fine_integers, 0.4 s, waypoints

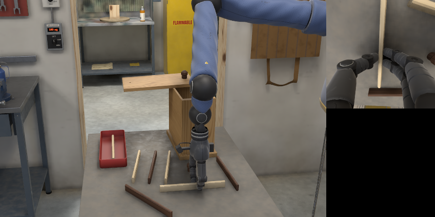R 650 166 26, -1 0 -100, 19 -98 -1, 7, tips 0 -15 177, 15 14 179, -15 15 178. Base. Camera 668 1509 797, 8 -94 -34, -100 -8 -1
64973,16648,2620,-31216,-3047,96,707,0,-1533,17670,1517,1388,17862,-1517,1461,17828,0,0,0

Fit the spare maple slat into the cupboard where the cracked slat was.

64945,16477,4021,-31229,-2846,107,0,0,17,17038,1517,236,17360,-1517,442,17400,1,3,4
